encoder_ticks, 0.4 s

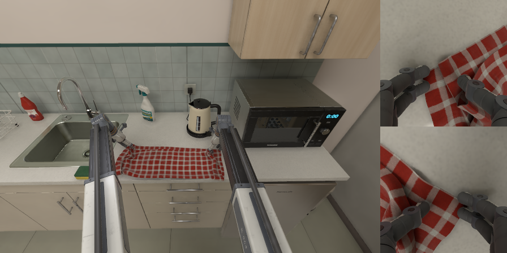R joints -11 87 262 2 -80 56, 751 -25 18, 13 6 -99, 70 -71 4, 36, tips 0 -27 145, 12 26 147, -12 26 146. L joints 34 87 270 21 -83 30, 687 496 30, 27 -26 -93, -42 -90 13, 36, tips 0 27 146, 12 -26 147, -12 -26 147. Torso joints 691. Camera 46 15 763, 76 13 -63, 16 -99 0
1924,3044,262,2073,1142,2683,36,0,-27,145,12,26,147,-12,26,146,2437,3041,270,2292,1105,2395,36,0,27,146,12,-26,147,-12,-26,147,691

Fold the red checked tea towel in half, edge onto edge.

1923,3042,262,2071,1145,2683,37,0,-27,146,12,26,146,-12,26,147,2431,3037,267,2292,1112,2399,36,0,27,145,12,-26,147,-12,-26,147,691
